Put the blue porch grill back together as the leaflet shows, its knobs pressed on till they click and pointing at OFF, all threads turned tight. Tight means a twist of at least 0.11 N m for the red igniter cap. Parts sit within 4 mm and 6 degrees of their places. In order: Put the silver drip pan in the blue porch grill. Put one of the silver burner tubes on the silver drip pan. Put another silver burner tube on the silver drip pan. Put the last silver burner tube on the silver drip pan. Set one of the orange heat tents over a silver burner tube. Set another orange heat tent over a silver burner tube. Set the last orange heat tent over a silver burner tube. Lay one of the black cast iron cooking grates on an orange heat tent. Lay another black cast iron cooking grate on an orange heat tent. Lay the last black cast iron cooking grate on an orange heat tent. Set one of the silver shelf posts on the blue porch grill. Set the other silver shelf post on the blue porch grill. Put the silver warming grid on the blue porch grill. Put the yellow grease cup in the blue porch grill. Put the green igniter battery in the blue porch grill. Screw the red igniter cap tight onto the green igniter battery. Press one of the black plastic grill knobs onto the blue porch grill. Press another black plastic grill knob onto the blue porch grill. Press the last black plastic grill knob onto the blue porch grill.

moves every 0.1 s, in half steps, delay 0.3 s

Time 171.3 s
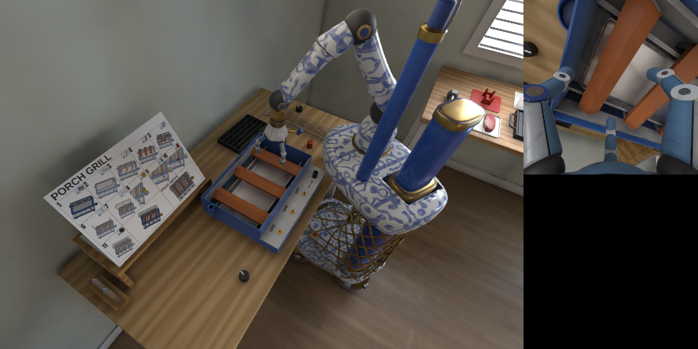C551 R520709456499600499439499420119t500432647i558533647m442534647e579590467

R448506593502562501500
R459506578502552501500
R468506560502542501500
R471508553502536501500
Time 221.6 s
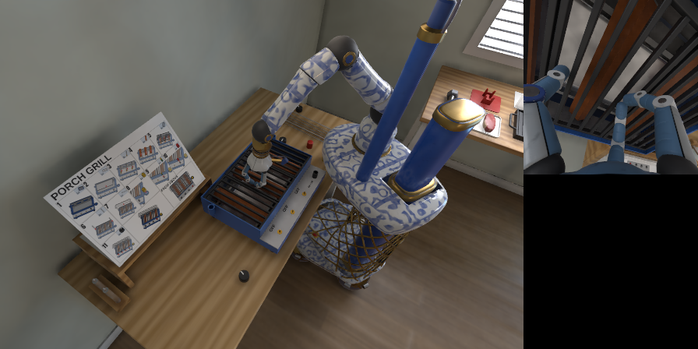C551 R505718420495600500448498415071t500427646i511526641m488526641e563603448

Rt500490499i526509498m478505499
Rt500488497i516506498m488504499
Rt500486495i511506498m493504499
Rt500494497i505506499m497504500
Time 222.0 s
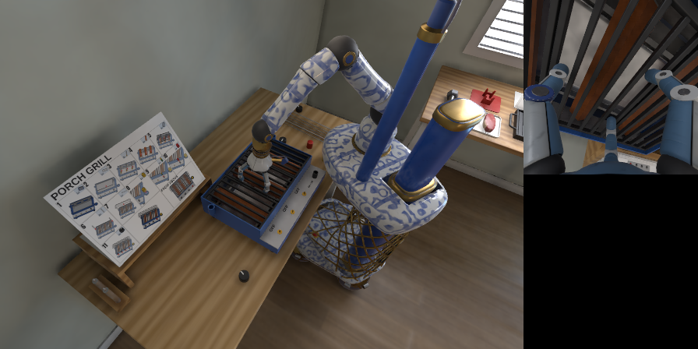C551 R505718420495600500448498415123t500426649i559532646m442532646e563603448

Rt500502497i497504500m501504500
Rt500505498m504502501
Rt500508501i481495503m518494502
Rt500521502i466484500m532484500
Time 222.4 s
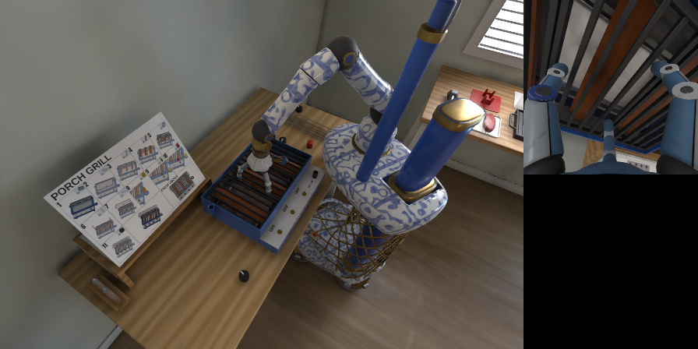C551 R505718420495600501448498415128t500426648i565532646m438532647e563603448

Rt500530500i458477495m540478494
Rt500522500i476485496m525484495
Rt500521499i494487498m509486497
Rt500515499i508490499m494489499
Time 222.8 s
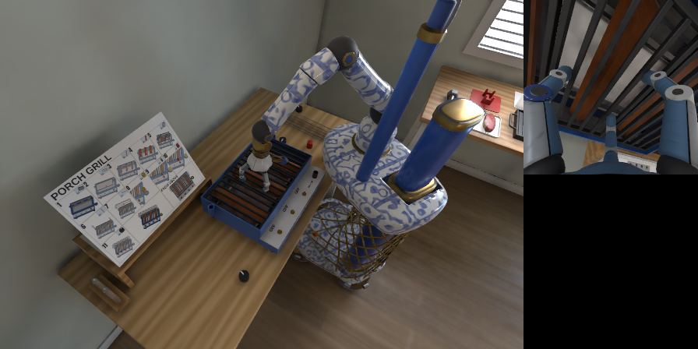C551 R505719420495600500448498415091t500433648i538527648m462527648e563603448

Rt500512500i512492499m490491499
R502498501t500509501i512495500m489494500
Rt500508501i511497500m489496500
R501498503t500506501i508498500m491498500
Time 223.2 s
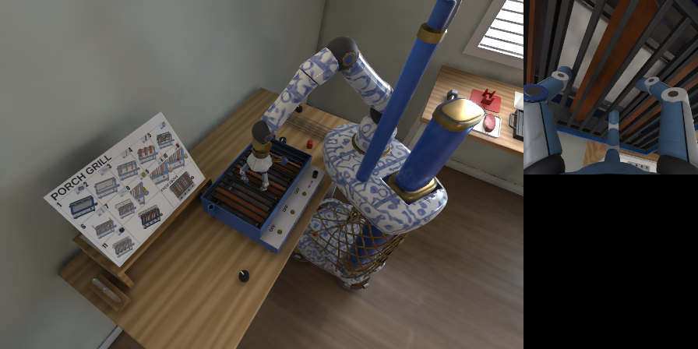C551 R505719420495600500448498415090t500432646i537527647m464527647e563603448

R501498503t500505501i506499500
Ri505499500m495498500
R501498503t500504501m496498500
Ri503499500m496499500
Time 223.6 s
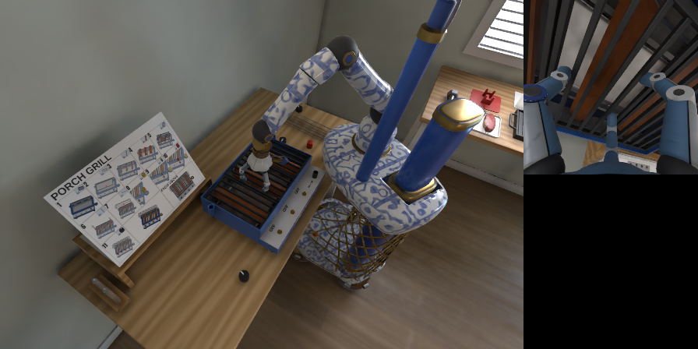C551 R505719420495600500448497415100t500432646i546529647m456528647e563603448

R501498503
Rt500503500
R502498501
Rt500502500
R502498501
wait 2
R500476500t500515501i488489499m513489499
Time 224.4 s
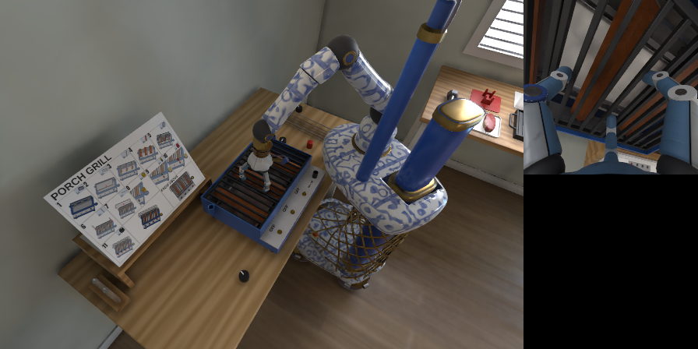C551 R505718421495600500448498415105t500432646i549530647m452529647e564602448

R500454500t500534499i466477492m534476491
R502444501t500548492i449469478m550471477
R502452501t500543486i454475473m545476473
R500470500t500538481i465481475m535482476
Rt500490507i520514515m479514516
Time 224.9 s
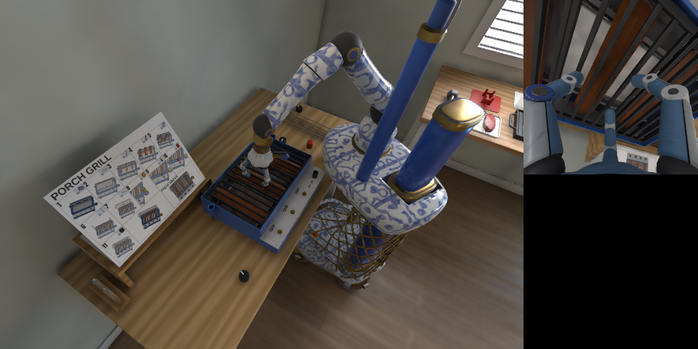C551 R505712421495600500448497415055t500456647i529515644m473513643e566600449

Rt500484510i521515515m479515515
R500500500i520515511m479515512
Rt500495502i510507504
Rt500499500
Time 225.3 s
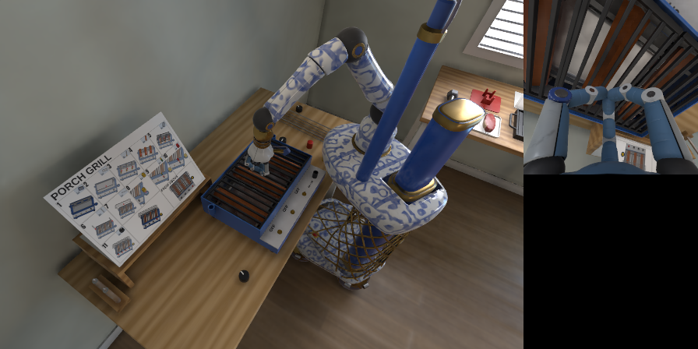C551 R505707421495600500448498415024t500476645i516508643m484508643e569598450

Rt500500499
Rt500499499m500501500
Rt500499500 B498501501
B492503504
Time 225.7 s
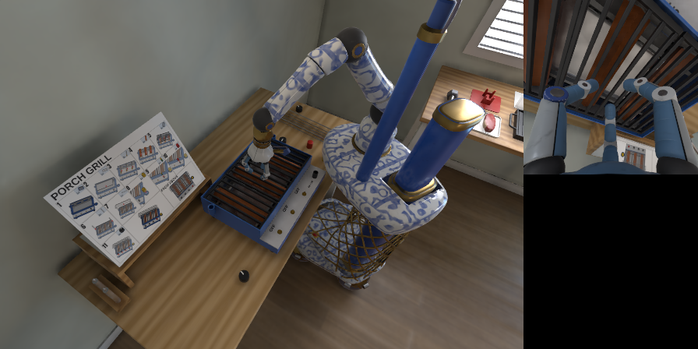C551 R505707421495600500448498415043t500471646i526515647m474514646e569598450

B485506507
B479508511
B474510514
B469512516
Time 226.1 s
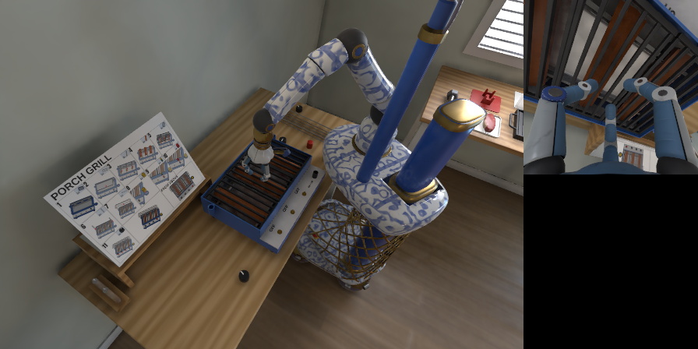C551 R506707418495600500448498414044t500470646i526515647m474515646e569598448

B464513518
B460515520
B457516522
B456517523
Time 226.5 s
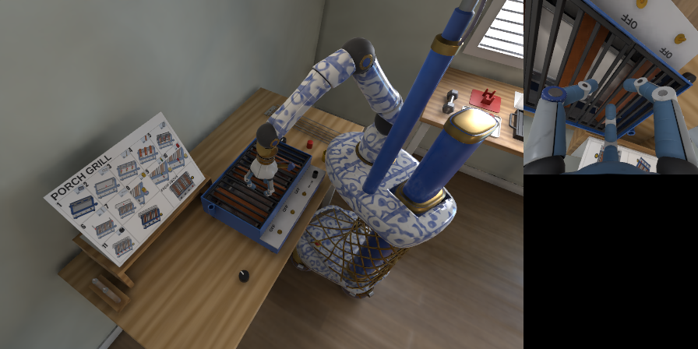C551 R510707396495600500453498412044t500470646i526515647m474515646e571598429

B456516523
B456516522
B456516522
B458516521
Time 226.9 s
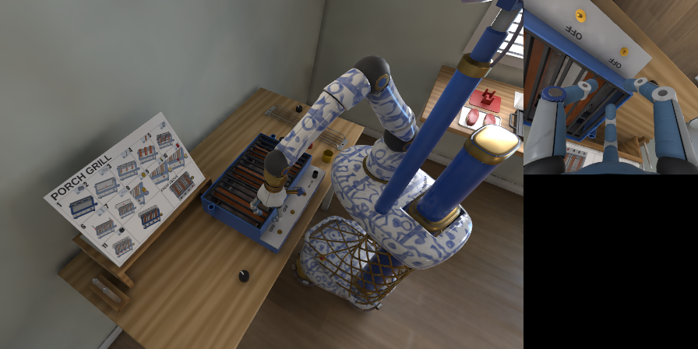C551 R516707368495600500459498409044t500470646i526515647m474515646e575598405

B462515520
B466513518
B470511515
B475509512
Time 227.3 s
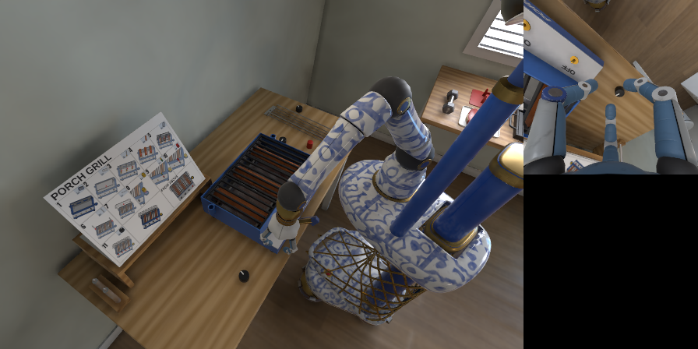C551 R524707342495600500465498406044t500470646i526515647m474515646e581598383

B482507509
B488505506
B495502503
B500502502
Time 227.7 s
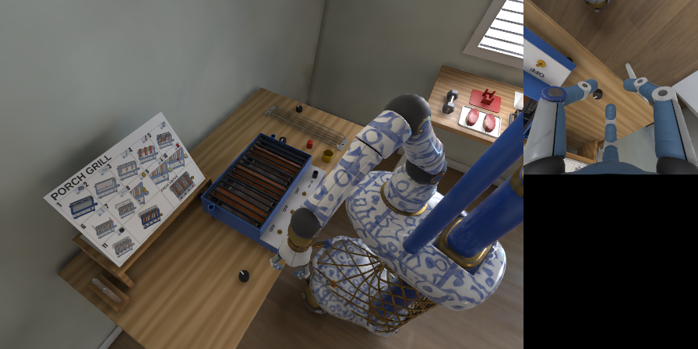C551 R530707326495600499468498405044t500470646i526515647m474515646e585598369

B502506504
B503512508
B504518512
B506523516
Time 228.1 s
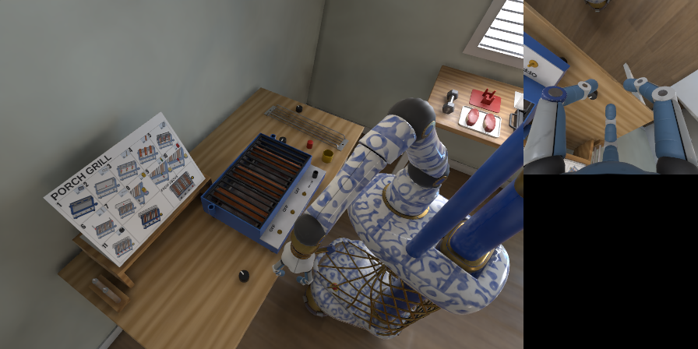C551 R530707325495600499469498405044t500470646i526515647m474515646e585598368

B507527519
B508532522
B509536524
B510540527
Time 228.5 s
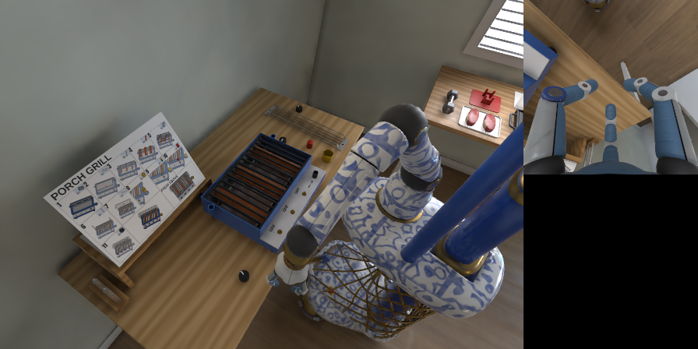C551 R524707314495600499474498404044t500470646i526515647m474515646e576598360

B510544530
B511548532
B512550533
B512551535
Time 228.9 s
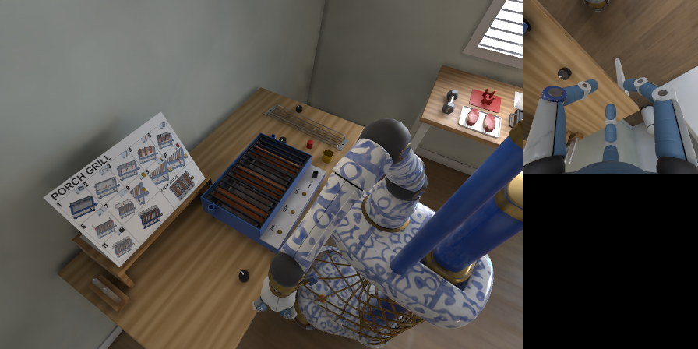C551 R514707296495600498481498402044t500470646i526515647m474515646e563598346

B512552536
B513554537
B513555537
B513554537
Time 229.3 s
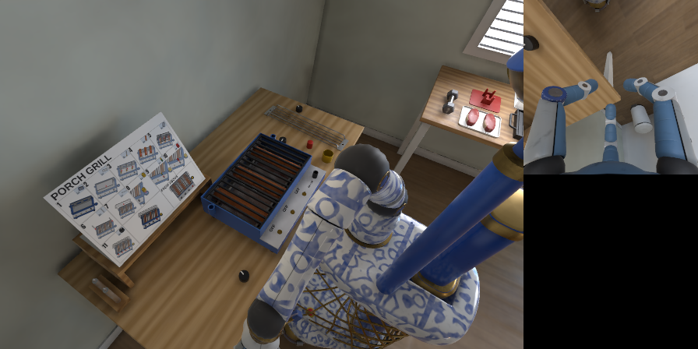C551 R504707272495600498492498400044t500470646i526515647m474515646e547598326

B512553536
B512552535
B512551534
B512548533
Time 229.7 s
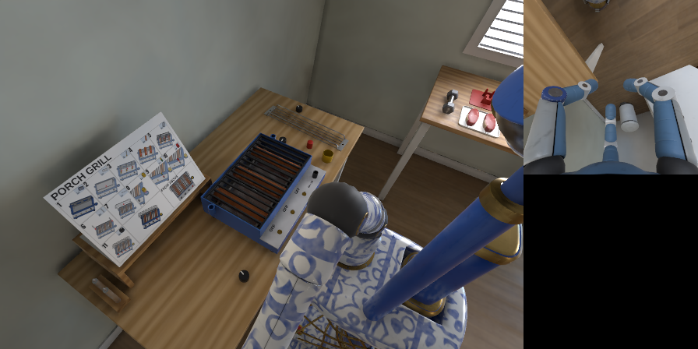C551 R495707245496600498503498400044t500470646i526515647m474515646e532598304

B511545531
B510542528
B509539526
B508534523
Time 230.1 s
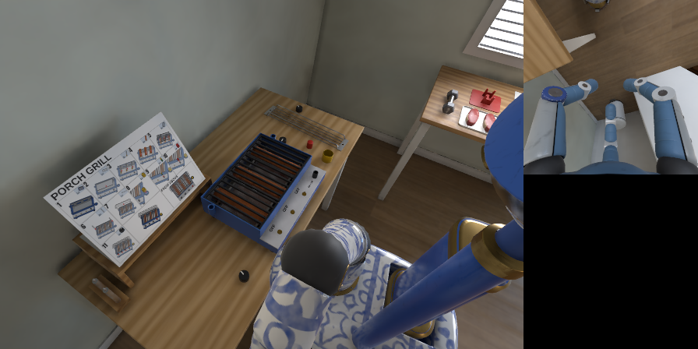C551 R490707220496600497513498401044t500470646i526515647m474515646e521598282

B507529520
B506524517
B505519514
B504514510
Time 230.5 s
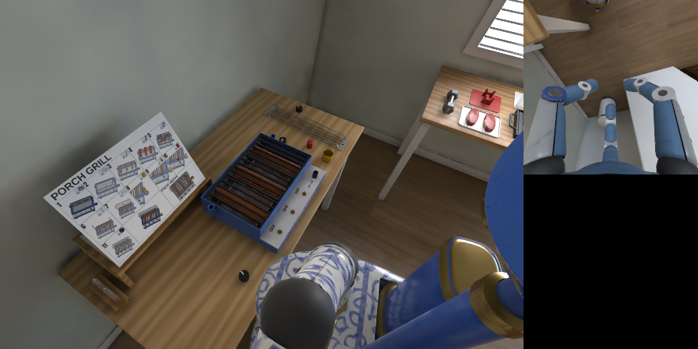C551 R488707202496600497520498402044t500470646i526515647m474515646e515598266

B503509506
hold
hold
hold
